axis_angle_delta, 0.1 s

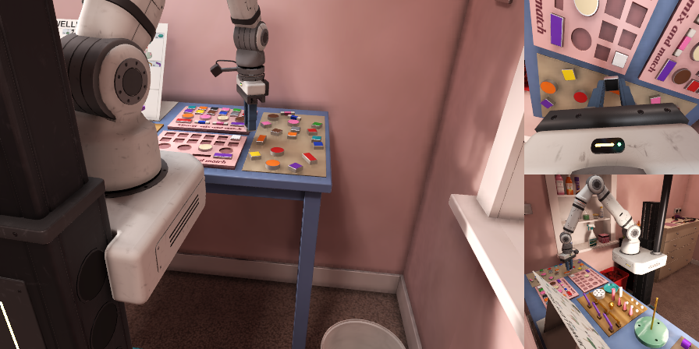R 517 -123 840, 0 0 -100, 88 47 0, 25. Base. Camera -483 -346 1229, 87 16 -47, 20 -98 2

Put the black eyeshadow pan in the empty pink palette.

position: -0.2 6.1 0.0; rotation: 0.00 0.01 -1.00 7.0; gripper: 2.0
base: 0.0 0.0 0.0
